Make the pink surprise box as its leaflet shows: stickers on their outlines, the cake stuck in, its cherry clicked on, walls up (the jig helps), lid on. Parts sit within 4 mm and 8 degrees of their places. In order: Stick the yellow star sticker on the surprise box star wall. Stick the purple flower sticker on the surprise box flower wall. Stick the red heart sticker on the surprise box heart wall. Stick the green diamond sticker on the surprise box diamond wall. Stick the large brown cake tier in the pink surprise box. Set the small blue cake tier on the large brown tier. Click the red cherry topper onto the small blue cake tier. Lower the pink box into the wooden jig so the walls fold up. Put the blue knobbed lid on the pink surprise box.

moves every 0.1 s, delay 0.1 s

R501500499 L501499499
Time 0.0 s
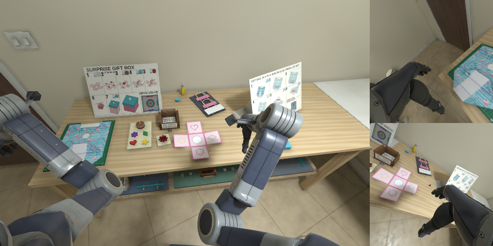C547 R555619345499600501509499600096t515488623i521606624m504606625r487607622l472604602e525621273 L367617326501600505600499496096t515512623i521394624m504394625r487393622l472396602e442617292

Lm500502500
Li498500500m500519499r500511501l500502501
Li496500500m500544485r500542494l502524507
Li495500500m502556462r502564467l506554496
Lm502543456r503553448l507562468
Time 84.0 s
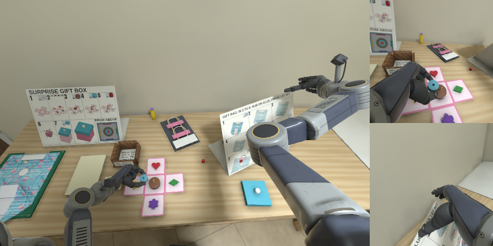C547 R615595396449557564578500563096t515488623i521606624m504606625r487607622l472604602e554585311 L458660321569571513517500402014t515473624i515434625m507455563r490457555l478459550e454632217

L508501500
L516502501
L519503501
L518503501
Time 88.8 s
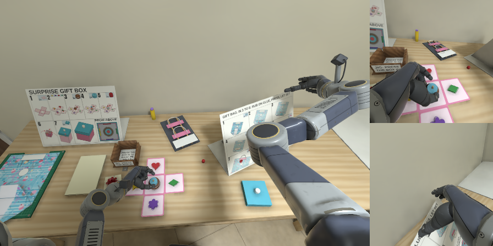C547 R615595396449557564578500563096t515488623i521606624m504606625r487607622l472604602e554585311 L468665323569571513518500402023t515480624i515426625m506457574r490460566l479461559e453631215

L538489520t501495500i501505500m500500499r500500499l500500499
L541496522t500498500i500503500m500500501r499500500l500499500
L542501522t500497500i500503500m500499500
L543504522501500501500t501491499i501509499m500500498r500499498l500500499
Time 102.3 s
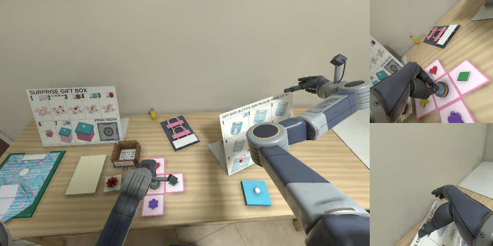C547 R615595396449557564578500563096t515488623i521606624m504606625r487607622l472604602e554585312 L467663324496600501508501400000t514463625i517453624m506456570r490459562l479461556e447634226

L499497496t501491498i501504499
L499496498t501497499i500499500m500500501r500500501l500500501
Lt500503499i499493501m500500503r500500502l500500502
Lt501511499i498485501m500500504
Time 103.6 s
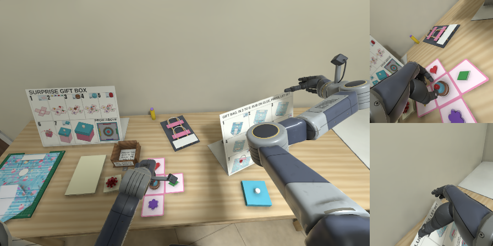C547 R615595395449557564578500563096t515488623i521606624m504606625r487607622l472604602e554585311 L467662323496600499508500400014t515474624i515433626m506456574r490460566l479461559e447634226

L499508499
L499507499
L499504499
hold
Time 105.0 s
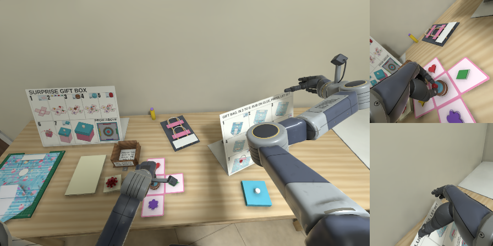C547 R615595396449557564578500563096t515488623i521606624m504606625r487607622l472604602e554585311 L467665323496600499508499400005t515468625i516441626m506456574r490460566l479461559e447634225

Lm500500497l501500497
Lt501487496m500500497r500500497
Lm500500497r500500497l501499498
Lm500500497l500500498
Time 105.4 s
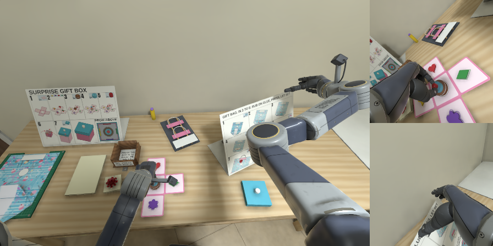C547 R615595396449557564578500563096t515488623i521606624m504606625r487607622l472604602e554585311 L467665323496600499508499400003t515467624i516442625m506456570r490460562l479461556e447634225

Lm500500497r500500497l500500498
hold
L499496500m500500497r500499497l500499498
L499492500
L500489499m500500497r500499498l500499498
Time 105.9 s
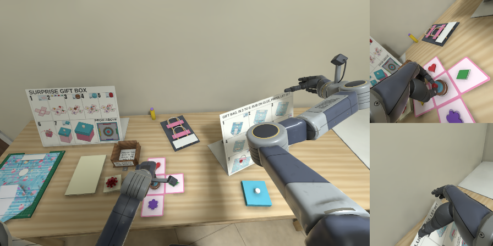C547 R615595396449557564578500563096t515488623i521606624m504606625r487607622l472604602e554585311 L467664323496600499508499400003t515467624i516442625m506456567r490460559l479460554e447634225

L500489499
L500493499m500499498r499499498l500499499
hold
hold
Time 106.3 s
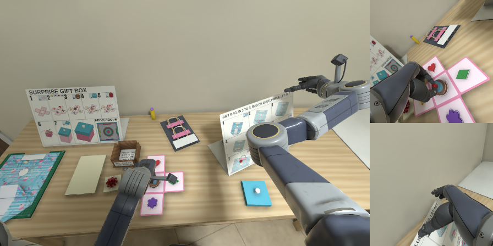C547 R615595395449557564578500563096t515488623i521606624m504606625r487607622l472604602e554585311 L467661323496600499508499400003t515467624i516442625m506456564r490459557l478459552e447634226

hold
L494483508500499500500
L487468518499499500500
L479466525
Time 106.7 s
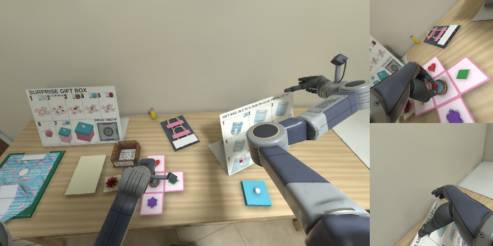C547 R615595396449557564578500563096t515488623i521606624m504606625r487607622l472604602e554585311 L466658324496600499509499400004t515467624i516442625m506455563r490458556l478458551e448635229

L472472528498500499500
L467478530
L464483530499499500500
L462488530499499500500
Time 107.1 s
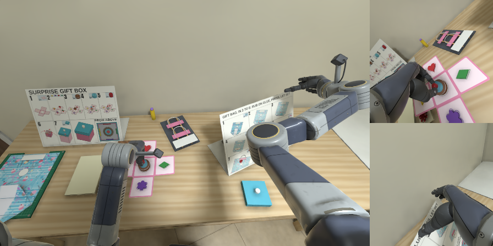C547 R615595395449557564578500563096t515488623i521606624m504606625r487607622l472604602e554585311 L455646336497600497509497400004t515467624i516442625m506455563r490458556l478458551e451636247

L461493531499499500500
L461498532499499501500
L462503531499500501500
L467508527499500500500
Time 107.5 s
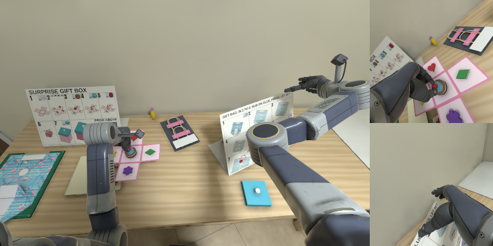C547 R615595395449557564578500563096t515488623i521606624m504606625r487607622l472604602e554585311 L438643349497600494510495401004t515467624i516442625m506455563r490458556l478458551e450633263

L475510520
L487507511
hold
L500499499
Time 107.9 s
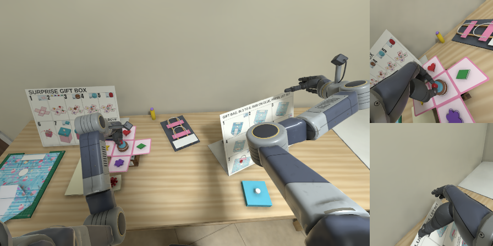C547 R615595395449557564578500563096t515488623i521606624m504606625r487607622l472604602e554585310 L427646358497600493510493401004t515467624i516442625m506455563r490458556l478458551e448631271

hold
hold
hold
hold
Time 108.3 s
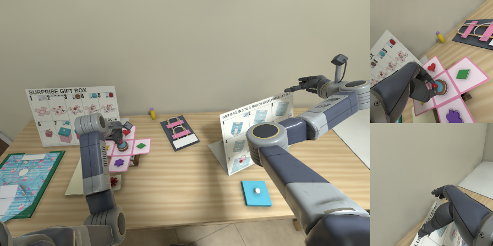C547 R615595395449557564578500563096t515488623i521606624m504606625r487607622l472604602e554585311 L427646358497600493510494401004t515467624i516442625m506455563r490458556l478458551e448631271

hold
L500507498
L500514498499499499500
L500516499
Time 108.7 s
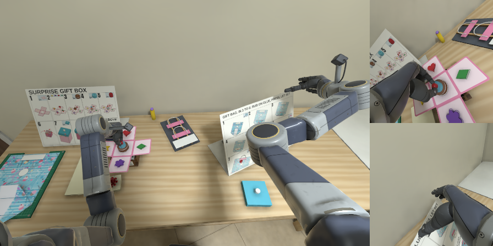C547 R615595395449557564578500563096t515488623i521606624m504606625r487607622l472604602e554585311 L427648358497600493510493401004t515467624i516442625m506455563r490458556l478458551e448631270

L500515499
L500515499
L500515499t502488496m500500499r500499500
L500518498
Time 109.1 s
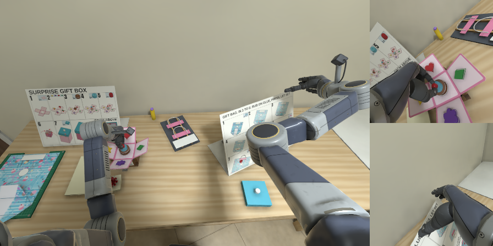C547 R615595395449557564578500563096t515488623i521606624m504606625r487607622l472604602e554585311 L427654359498600493511493401004t515467624i516442625m506455563r490458556l478458551e448632268

L500521498
L500519499
L500516499
L500511498
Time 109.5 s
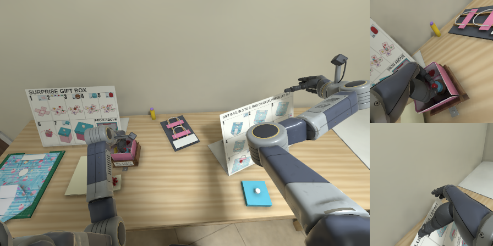C547 R615595395449557564578500563096t515488623i521606624m504606625r487607622l472604602e554585310 L427662358498600492511492401004t516468624i516442625m507455562r490457556l478458551e449633265

L500508498
L499504499
hold
hold
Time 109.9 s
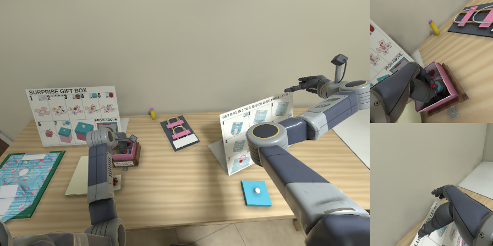C547 R615595395449557564578500563096t515488623i521606624m504606625r487607622l472604602e554585311 L427664359498600493511493401004t515468624i516443625m507455562r490457556l478458551e448633265

L499502499
L500501499t502490498i501508498
Lt500497499i500503499
Lt500501500i500499500
L499501498t500502500i500498500
Lt500503500i500496500
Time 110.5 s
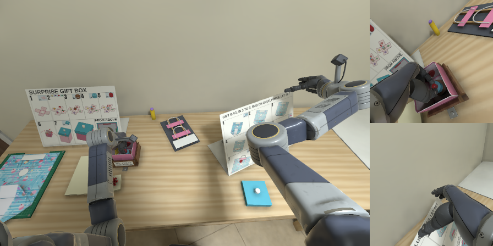C547 R615595395449557564578500563096t515488623i521606624m504606625r487607622l472604602e554585311 L427664359498600493511493401006t515470624i516442625m507455562r490457556l478458551e449633265

Lt500503500i499495500
hold
Lt501500500i499495501
Lt500499500i499495501
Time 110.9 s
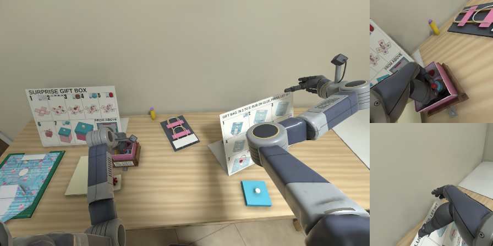C547 R615595395449557564578500563096t515488623i521606624m504606625r487607622l472604602e554585311 L427664358498600492511493401011t515473624i516439625m507455562r490457556l478458551e449633264

Li500496500m500500502r500502502l500501501
Li500498500
Lm500499503r500502503l500500502
Lm500500502l500500502
L500497500m500500502r500500503
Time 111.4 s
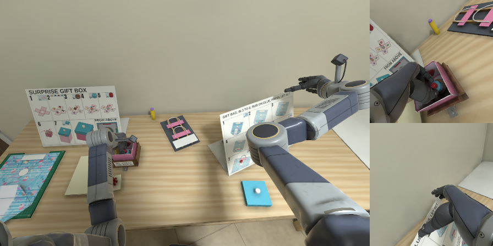C547 R615595395449557564578500563096t515488623i521606624m504606625r487607622l472604602e554585311 L427665358498600492511493401012t515472624i515435625m507455564r490459558l478459553e449633264

L500484500m500503505r500499503l500500502
L500471499r500499503
L502466498t500501500m500500503r500500503l500500502
L508468496500501498500t500505500i500496500m500500502r500501503l501502503
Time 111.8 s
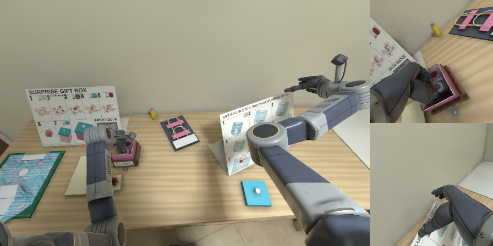C547 R615595395449557564578500563096t515488623i521606624m504606625r487607622l472604602e554585311 L427658358498600493511493401011t515472624i515434625m507457569r490459562l478459555e448633266

L523474490500503493500t500509500i500491500m500500502r500501503l501502503
L538483484499504488500m500501503r500500502l501501503
L546490481499504487500m500500502
L548494481500504488500m500499503r500500501
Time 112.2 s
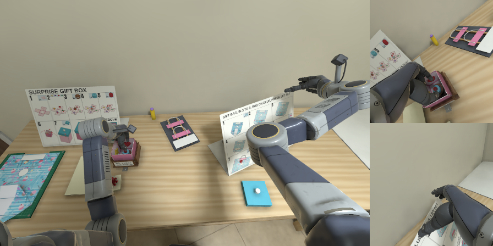C547 R615595395449557564578500563096t515488623i521606624m504606625r487607622l472604602e554585311 L437647355507599493507492401022t515479624i515427625m507457571r490460565l478461558e449632267

L549497481500504489500l500500501
L549499482499503490500
L549501482499503490500
L549503482500503490500
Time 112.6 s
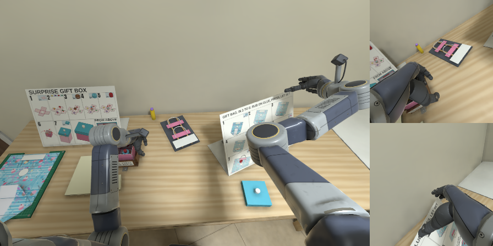C547 R615595395449557564578500563096t515488623i521606624m504606625r487607622l472604602e554585311 L459646347522597492500491400025t515481624i515425625m507456574r490460566l478461560e452634260

L549503483500503491500
L548504483499503491500
L549505483500503491500
L549506483500503491500
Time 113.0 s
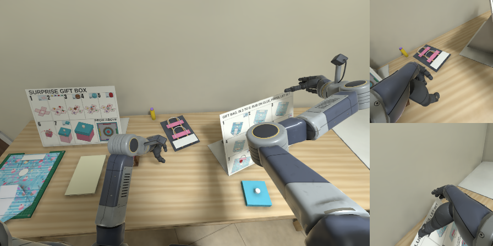C547 R615595395449557564578500563096t515488623i521606624m504606625r487607622l472604602e554585311 L481647340535593490495491401025t515481624i515425625m507456574r490460566l478461560e453636252

L549506484500503492500
L549507484500503492500
L549507484500503491500
L548508484500503491500
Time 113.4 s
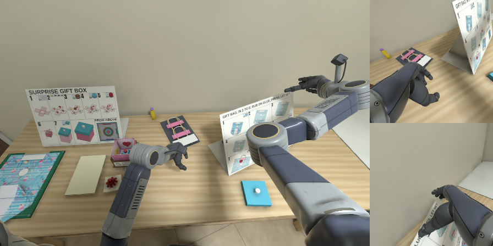C547 R615595395449557564578500563096t515488623i521606624m504606625r487607622l472604602e554585311 L504650334545588488489492401025t515481624i515425625m507456574r490460566l478461560e452636247

L548508484500502491500
L549508484500502491500
L549508484500503491500
L548508485500503491500
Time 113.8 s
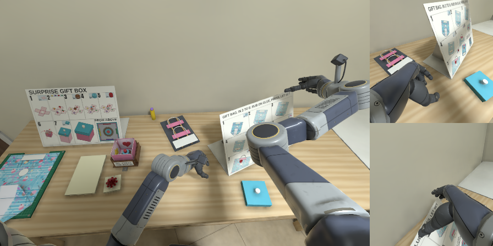C547 R615595395449557564578500563096t515488623i521606624m504606625r487607622l472604602e554585311 L526653328556582486484494401025t515481624i515425625m507456574r490460566l478461560e452636247

L548509485500503491500
L549509485500503491500
L549509486500503490500
L547509487500503490500
